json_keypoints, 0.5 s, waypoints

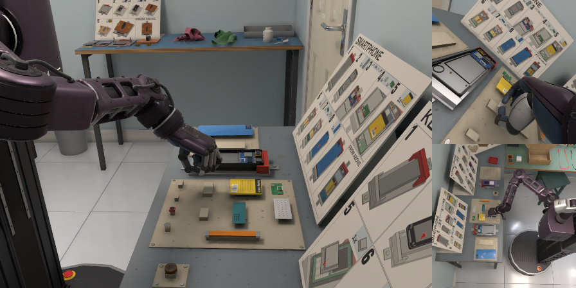R 479 -126 841, 5 0 -100, 100 5 5, 1, tips 15 29 90, 15 48 91, 5 36 56, -8 34 50, -18 34 45. Base. Camera 610 -838 1234, -13 90 -41, 99 12 -4
{"arm": {"points": [473.6, -126.0, 960.7, 468.8, -126.2, 840.3, 489.8, -125.1, 841.3], "thumb": [14.9, 28.6, 90.5], "index": [15.4, 48.2, 91.3], "middle": [5.4, 36.3, 56.3], "ring": [-8.2, 34.5, 50.3], "little": [-18.0, 33.9, 45.1]}, "base": [0.0, 0.0, 0.000]}

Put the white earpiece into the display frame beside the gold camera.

{"arm": {"points": [546.2, -49.0, 959.4, 555.5, -48.8, 839.3, 575.3, -47.9, 842.5], "thumb": [15.3, 31.8, 89.2], "index": [15.9, 45.3, 90.0], "middle": [5.4, 36.4, 56.2], "ring": [-8.2, 34.6, 50.2], "little": [-17.8, 33.9, 45.0]}, "base": [0.0, 0.1, 0.000]}
